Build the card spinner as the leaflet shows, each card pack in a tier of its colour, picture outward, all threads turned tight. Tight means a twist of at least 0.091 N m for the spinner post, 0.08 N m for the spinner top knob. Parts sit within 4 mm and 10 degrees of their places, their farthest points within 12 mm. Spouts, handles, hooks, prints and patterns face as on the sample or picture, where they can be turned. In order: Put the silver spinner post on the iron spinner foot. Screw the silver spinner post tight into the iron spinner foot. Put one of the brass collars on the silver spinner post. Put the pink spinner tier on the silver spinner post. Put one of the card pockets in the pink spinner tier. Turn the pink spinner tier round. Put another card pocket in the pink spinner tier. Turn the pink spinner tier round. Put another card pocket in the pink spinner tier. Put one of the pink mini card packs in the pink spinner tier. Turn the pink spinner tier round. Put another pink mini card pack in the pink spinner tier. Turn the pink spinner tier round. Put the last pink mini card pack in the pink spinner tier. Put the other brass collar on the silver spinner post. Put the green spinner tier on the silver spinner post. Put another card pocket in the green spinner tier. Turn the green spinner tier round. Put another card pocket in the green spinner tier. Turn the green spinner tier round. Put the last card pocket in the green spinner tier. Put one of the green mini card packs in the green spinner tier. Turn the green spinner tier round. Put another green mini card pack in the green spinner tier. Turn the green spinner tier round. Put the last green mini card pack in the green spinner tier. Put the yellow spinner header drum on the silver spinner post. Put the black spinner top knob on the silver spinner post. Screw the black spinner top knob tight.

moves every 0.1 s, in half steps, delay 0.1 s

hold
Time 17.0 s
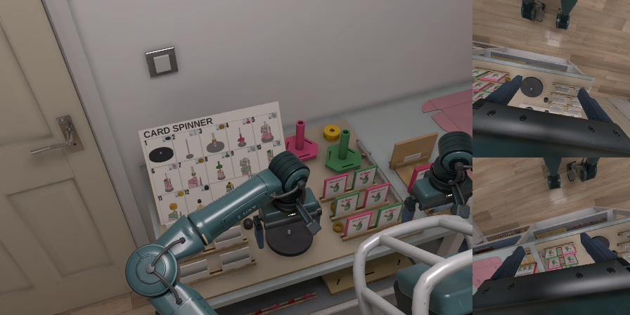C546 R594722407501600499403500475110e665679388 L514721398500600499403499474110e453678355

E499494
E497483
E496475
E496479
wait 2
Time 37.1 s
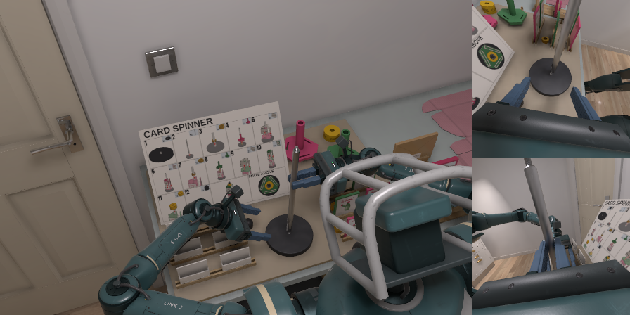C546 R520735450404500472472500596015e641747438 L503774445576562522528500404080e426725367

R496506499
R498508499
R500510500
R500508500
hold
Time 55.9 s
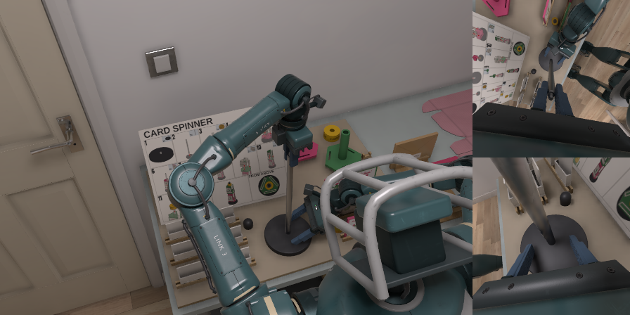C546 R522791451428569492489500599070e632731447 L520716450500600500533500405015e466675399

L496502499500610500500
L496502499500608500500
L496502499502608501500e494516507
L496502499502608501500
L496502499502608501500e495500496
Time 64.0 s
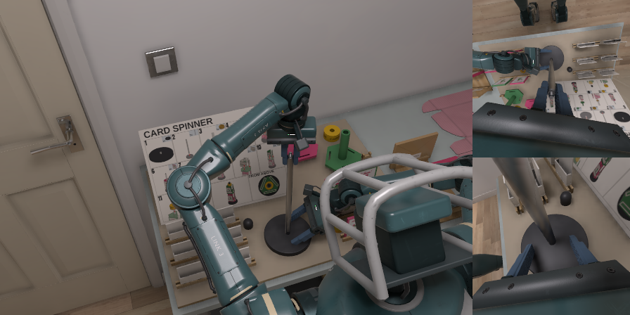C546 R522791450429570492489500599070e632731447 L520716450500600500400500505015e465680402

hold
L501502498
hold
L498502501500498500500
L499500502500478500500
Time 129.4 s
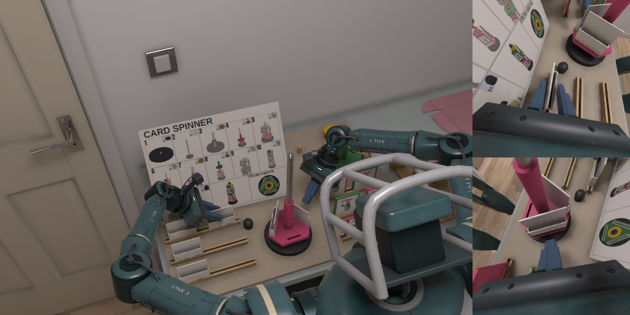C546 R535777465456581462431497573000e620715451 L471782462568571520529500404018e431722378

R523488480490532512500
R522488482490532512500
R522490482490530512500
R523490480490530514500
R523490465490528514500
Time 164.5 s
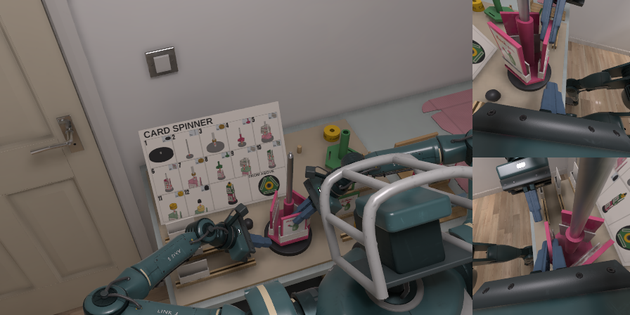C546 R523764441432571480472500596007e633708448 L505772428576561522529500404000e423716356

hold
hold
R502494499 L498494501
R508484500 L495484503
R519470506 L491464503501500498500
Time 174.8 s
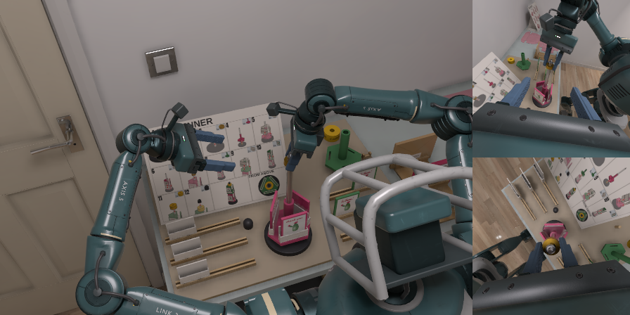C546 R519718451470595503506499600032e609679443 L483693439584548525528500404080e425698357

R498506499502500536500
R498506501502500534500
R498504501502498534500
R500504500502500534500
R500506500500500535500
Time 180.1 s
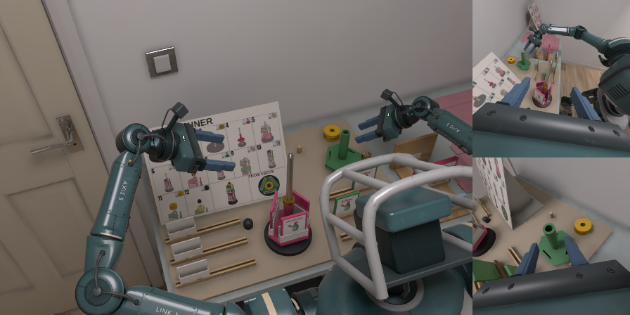C546 R580763519427564524532500595050e652722439 L483693439584549525528500404080e425697357

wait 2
R493506502
R484514506
R472522509
R467526511
R465530513
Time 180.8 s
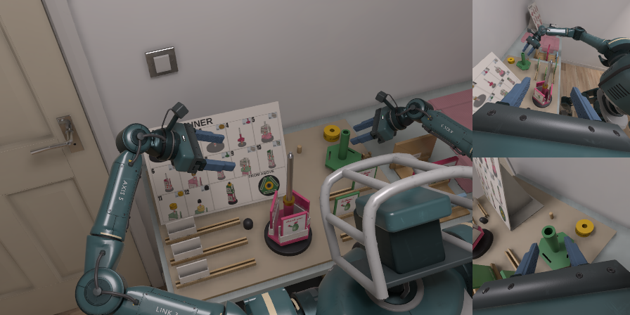C546 R575766520427564524532500595050e649723440 L483693439584549524528500404080e425697357

R465528513
R472524510
R479516506
R489508503
hold
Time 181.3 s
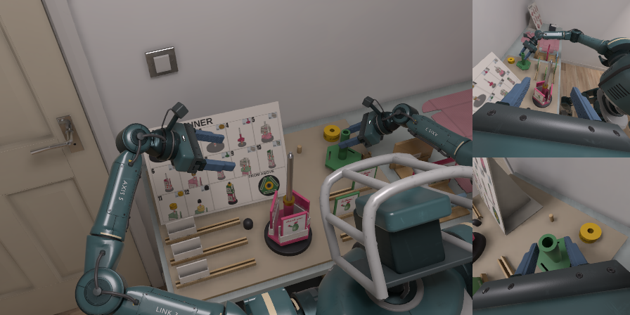C546 R568772523427564524532500595050e642726444 L483693439584549524528500404080e425697357

hold
R500500500500500500460
R500500500500500500460
R500500500500500500460
R500500500500500500463
hold
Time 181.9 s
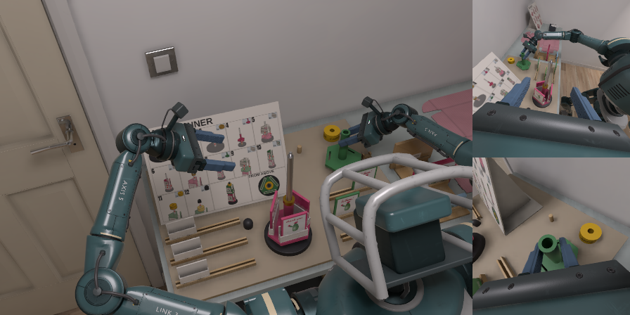C546 R568772523427564525532500595028e642727444 L483693439584549524528500404080e425697357

hold
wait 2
R500486500
R500470500
R500446500
R501430498
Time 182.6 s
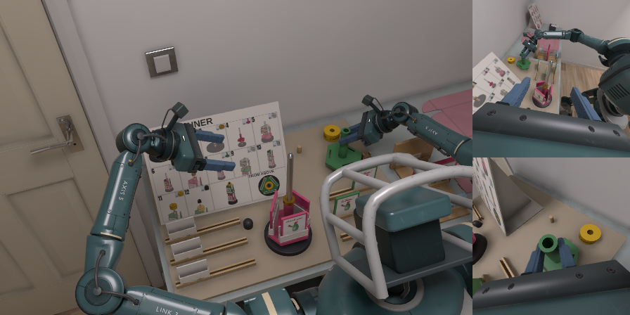C546 R568769523428564524532500595027e642725444 L483693439584549524528500404080e425697357

R499420489
R494418477e521454494
R486416456
R479414437
R476414426
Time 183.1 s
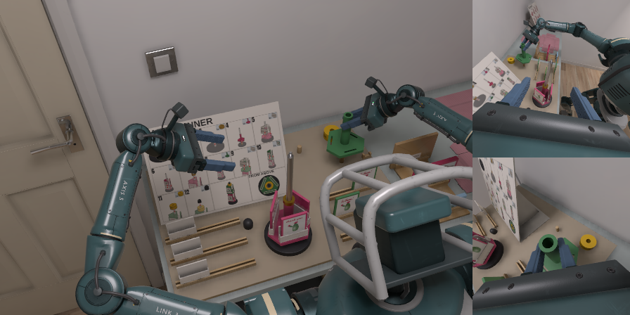C546 R566749518428564525532500595027e647715442 L483693439584549524528500404080e425698357

R475412424
R475412424
R474414426
R476414426
R474412426
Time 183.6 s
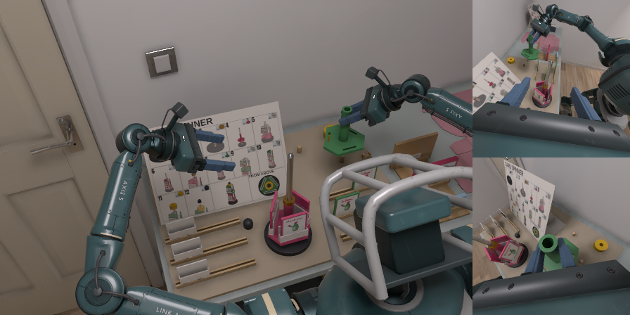C546 R560726498428564525533500595027e655704436 L483693439584548524528500404080e425698357

R474412426
R472414425e497456491
R468416426e490452493
R459420425e480450496
R451426425
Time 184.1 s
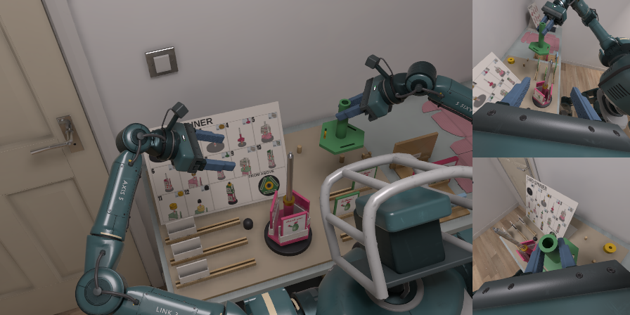C546 R552702478428564525533500594027e654693433 L483693439584548524528500404080e425697357

R442430427
R433434430
R426438434
R427444437
R429452444500500500500
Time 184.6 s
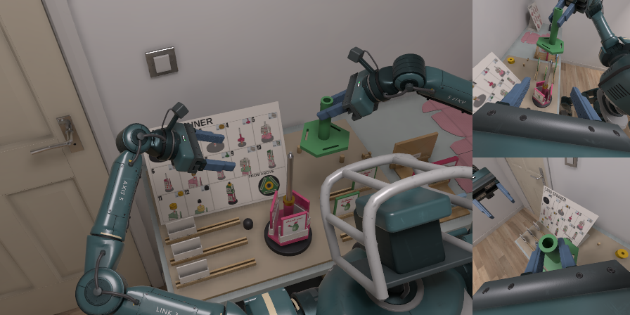C546 R536684459428564525533500594027e643679434 L483693439584549524528500404080e425697357

R435476464e445460496
R441502487e454476501
R458514502
R472516509
R486510506
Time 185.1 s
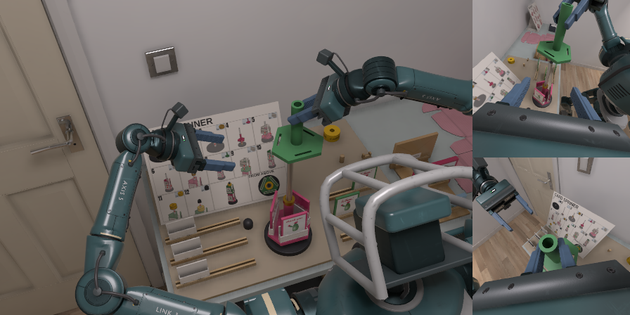C546 R519679452428565525533500594027e629670434 L483693439584549524528500404080e425697357

hold
hold
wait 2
R501508498
R499516498
R498524499
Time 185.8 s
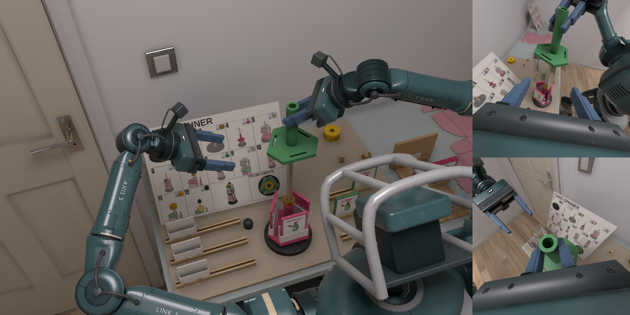C546 R518681452428564525533500594027e628671435 L483693439584548524528500404080e425697357

R498528501
R500526500
R500520500
R500512500
hold
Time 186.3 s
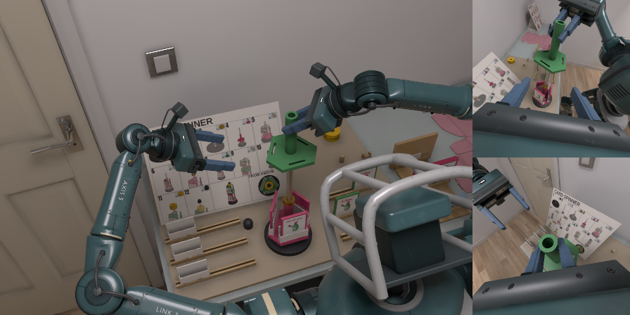C546 R517687452428564525533500594027e629673436 L483693439584549524528500404080e425697357

hold
hold
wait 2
R500514500
R501530498
R502554501
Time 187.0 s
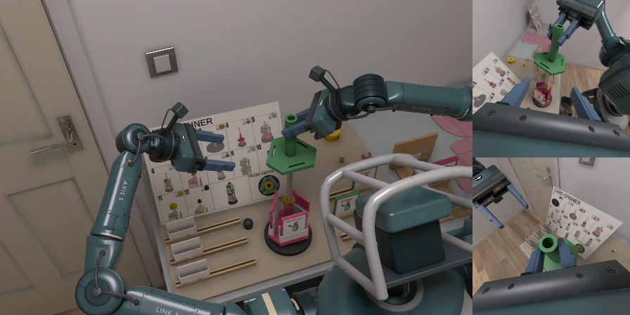C546 R517690452428564525533500594027e629673437 L483693439584548525528500404080e425697357

R502576501
R500588500e512522510
R501590498
R501590498
R500588500
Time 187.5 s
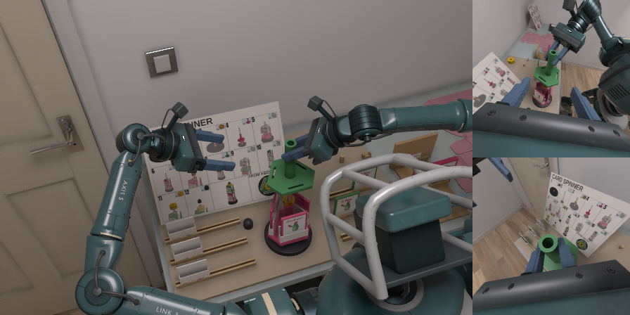C546 R517711452428564525533500594027e631679439 L483693439584549525528500404080e425697357

R500572500498500499500
R501554498
R501536498
R501524498e499504502
R501512498
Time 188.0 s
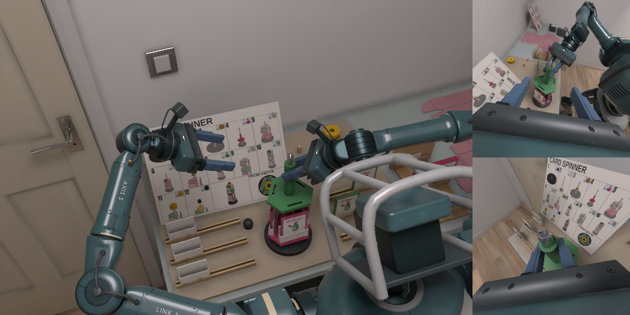C546 R517727452428564525533500594027e631686443 L483693439584549524528500404080e425697357

hold
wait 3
R500502500498500499523
hold
hold
hold
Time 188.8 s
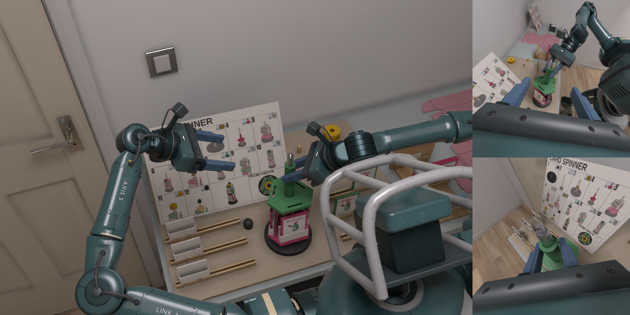C546 R517728452428564525533500594036e631686443 L483693439584549525528500404080e425698357

hold
hold
R505498497 L498506499
R514492494 L493516496499500502500
R532482491 L486536490499500504500
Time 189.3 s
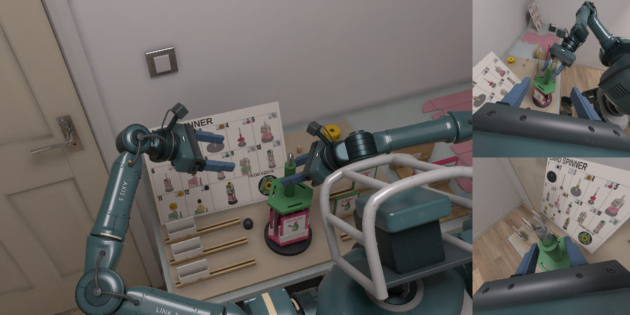C546 R518728452428565525533501594050e631686442 L483694438584549525528500404080e425698357

R551470484 L478560483498500506500
R563476479502490501500 L466580480498498508497
R564496475501474502500 L461594476497500510496
R559522476499458502500 L460602474497500510500
R555540477499444502500e561596491 L460602474497500512497
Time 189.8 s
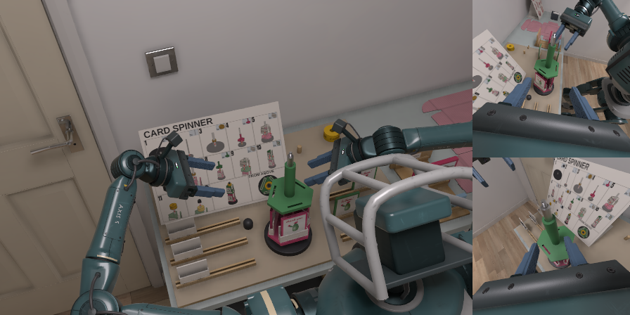C546 R532724446424564516521500598050e647689437 L475713433581554524528500404076e423704349

R548548479501442502460e543602496 L458600473497500512500
R542544483501448504460e527576493 L460602474497500512497
R534534485501458502460e519550493 L458602473497500510500
R522522488501472502463e507528496 L456602472497500510497
R512514493500484500500 L456604472497500512500
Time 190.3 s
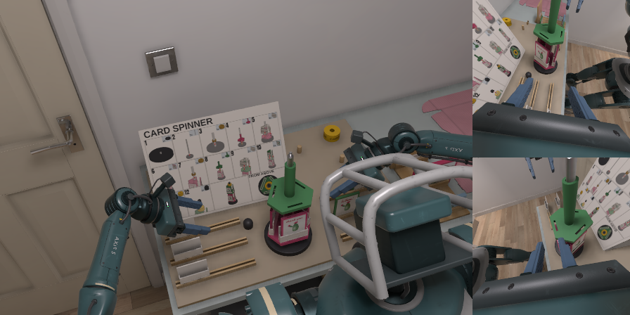C546 R544735441424562481476500597024e658709435 L464741426575562523529500404067e422712339

L458604473497500512497
R500500500500498500500 L460598474497500512500
L463588477497500510497
L472570481498500508500
L481548488498500506497
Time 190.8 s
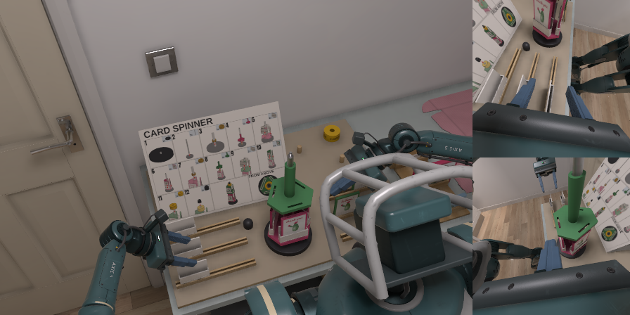C546 R545736440424561477471500596000e658711434 L454767419569569521528500404061e422715333

L488526492
L495510496499500502497
hold
L502500501500500500497
hold
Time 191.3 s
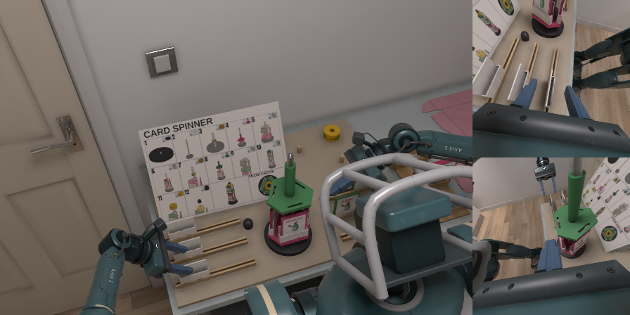C546 R545736441424561477472500596000e658711434 L452772417568571520528500404052e422716333

L500500500500500500497
hold
L500498500500500500497
hold
L500500500500500500497
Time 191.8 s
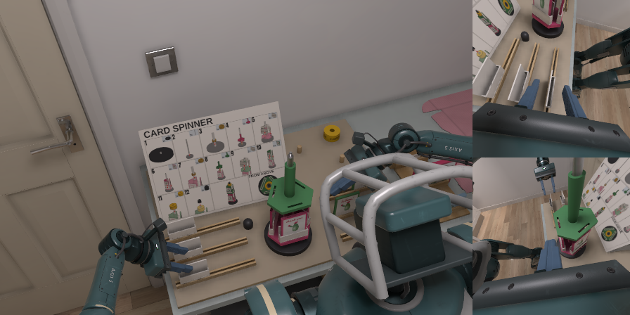C546 R545736441424561477472500596000e658711434 L452772417568571520528500404046e422716333

hold
L500500500500500500497
hold
L500502500500500500485
L502510501
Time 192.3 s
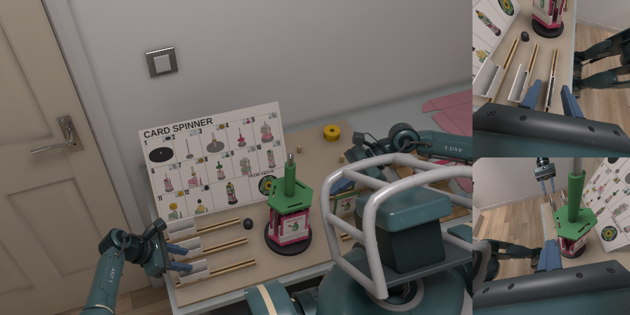C546 R545736440424561477472500596000e658711434 L452772417568571520528500404036e422716333

L504522501498498499500
L506538502
L506544500
L504538499
L502526501
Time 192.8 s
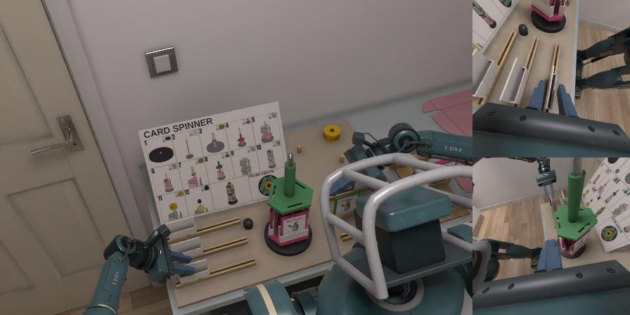C546 R545736441424561477472500596000e658711434 L453780418568571520529500404025e422717334

L502514501
hold
hold
L500498500500500500475
hold
L500500500
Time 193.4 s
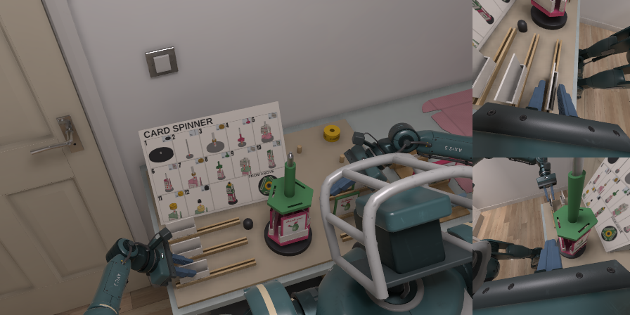C546 R545736441424561477472500596000e658711434 L453782418568571520529500404022e422718335

hold
hold
hold
hold
hold
L500488500
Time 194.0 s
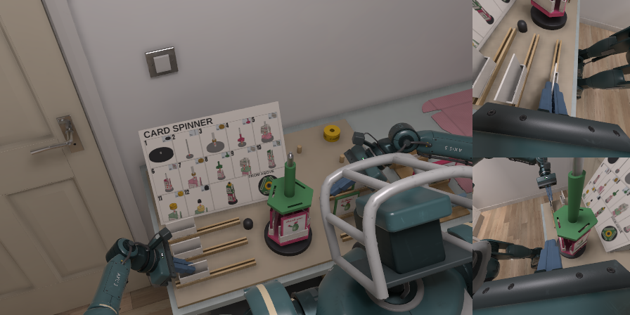C546 R545736440424561477472500596000e658711434 L453782418568571520529499404002e422718335

L500470500
L502442501
L510422503
L532418512
L556422521
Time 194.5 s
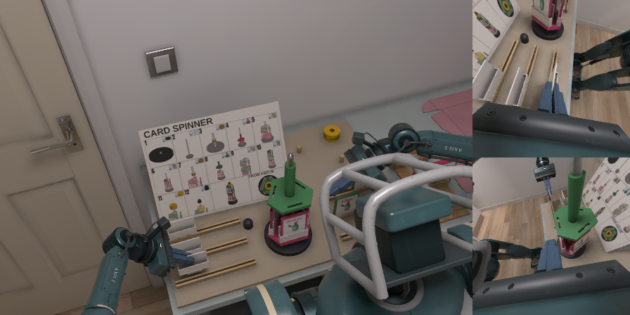C546 R545736440424561477472500596000e658711434 L455769418568571521529500404002e422716333

Re501500498 L574426526e498482520
L581432528e500480529
L584434527e499482537
L583436529e500482544
L581434528501502498500e502476551
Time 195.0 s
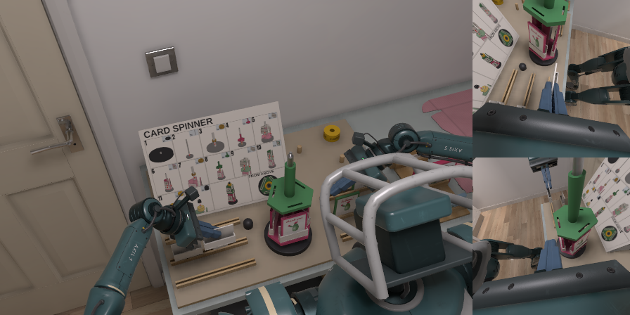C546 R545736441424561477472500596000e658712434 L475750425567571520529500404002e422712339

R500500500 L583434529e504470556
L584436527
L583440529
L579454528
L574470526
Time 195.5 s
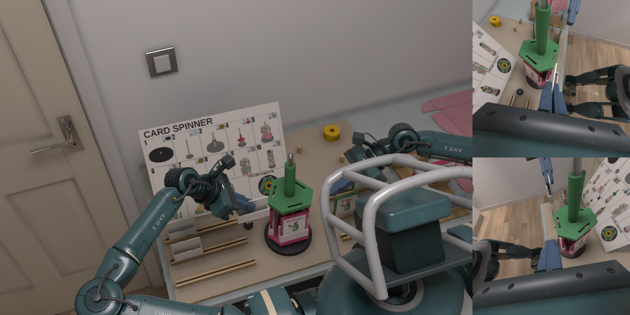C546 R545736440424561477472500596000e658712434 L497733433568571520528500404002e423704354

L570486525
L568496524
L568502524e524476553
L564504523
L551502519
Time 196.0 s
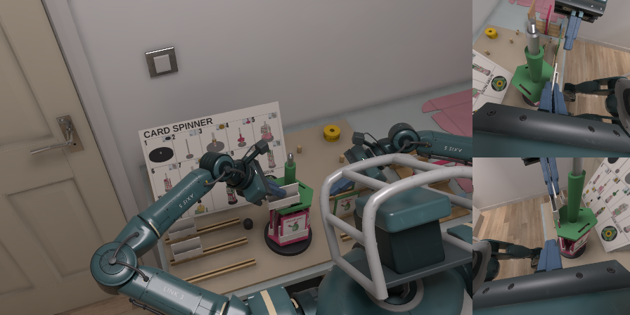C546 R545736441424561477472500596000e658712434 L516731439568571520528500404002e429698370

L534502512
L517502507
hold
hold
hold
hold
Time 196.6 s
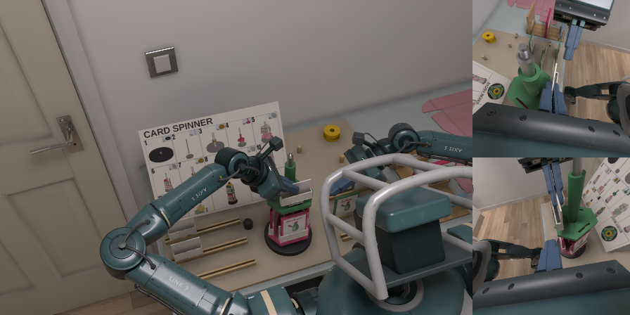C546 R545736440424561477472500596000e658712434 L523732441568571520528500404002e432696376

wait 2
L498504499
L498510501
L498514501
L500516500
L500518500
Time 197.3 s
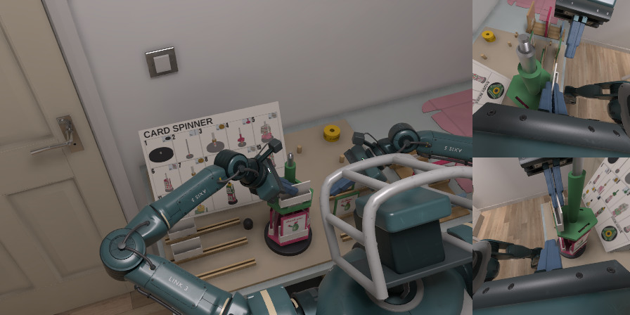C546 R545736441424561477472500596000e658712434 L522734442568571520528500404002e432697376

L500516500
L500510500
hold
hold
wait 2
L500500500500500500511
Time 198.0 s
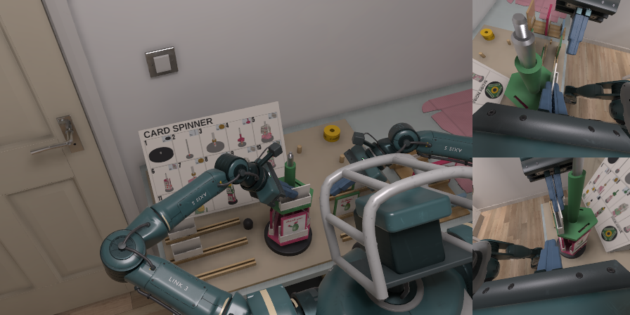C546 R545736441424561477472500596000e658712434 L522737442568571520528500404002e432698377

hold
hold
hold
L497494497
L493484496
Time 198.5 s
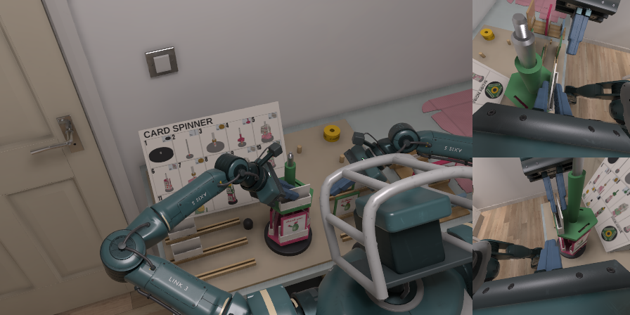C546 R545736441424561477472500596000e658712434 L522737442568571520528500404013e432698377

L481468494
L465454490
R495504496501498498500 L442460485
R485508487501498496500 L418484482e475510443
R469516476504494493500 L405518484
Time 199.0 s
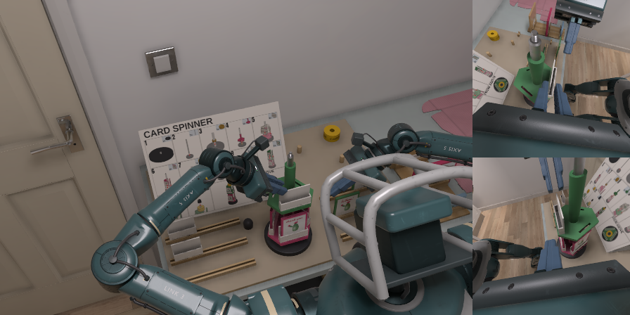C546 R544736440425562477471500596000e657712435 L513728439568571520528500404013e429698370

R451524462506490487500e446476536 L405544489
R444528465505490485500e434476541 L408562494500500500512
R451530481503492488500 L407566497
R471526508502494492500 L409568496
R494518534 L409568496499500502500
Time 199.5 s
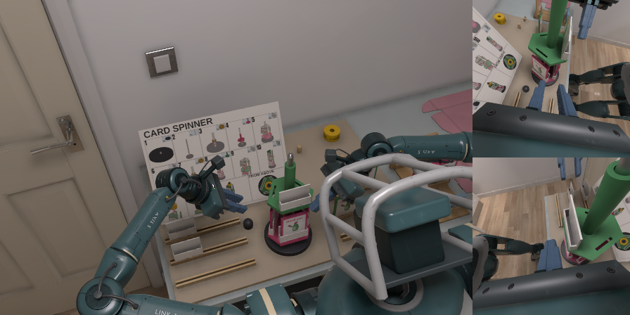C546 R532743433434570474464500593000e644708443 L487741437568570520528500404025e423706356

R513508548500494500500 L409566496
R523502549502484501500 L409566498
R522500546502476501500 L409566498
R515500548500474500500 L409566498
R508502550500472500500 L413562497e498512501
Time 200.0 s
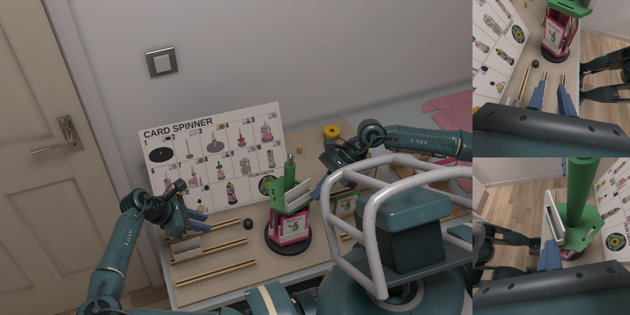C546 R536745445438571466451500587000e642712444 L462759436568570520528500404025e422713349

R498502549500470500500 L423556498e500508508
R488500549500470500500 L440546497e501508511
R478500546500472500500 L461530499
R472502540502472499500 L477516500
R463502533502472499500
